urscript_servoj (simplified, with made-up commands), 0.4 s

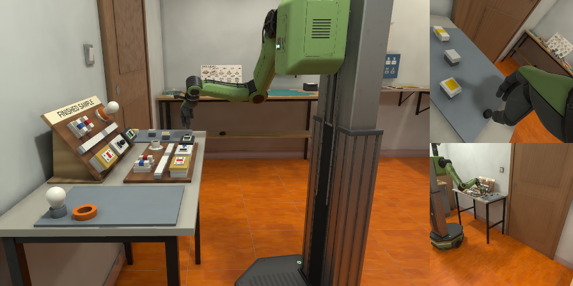R joints 0 38 105 -99 82, 412 -457 869, -1 -3 -100, 18 -98 3, 29, tips 15 25 124, 24 69 126, 6 69 125, -10 40 66. Torso joints 750. Base. Camera 477 980 1200, -13 -95 -28, -99 14 -1
servoj([-0.0027, 0.6658, 1.8350, -1.7316, 1.4276])
rq_move(177)
set_thumb([0.015, 0.025, 0.124])
set_index([0.024, 0.069, 0.126])
set_middle([0.006, 0.069, 0.125])
set_ring([-0.010, 0.040, 0.066])
set_torso([0.750])
set_base([0.000, 0.000, 0.0000])

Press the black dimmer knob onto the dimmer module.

servoj([0.0227, 0.6429, 1.8143, -1.7720, 1.4753])
rq_move(175)
set_thumb([0.015, 0.024, 0.124])
set_middle([0.006, 0.070, 0.125])
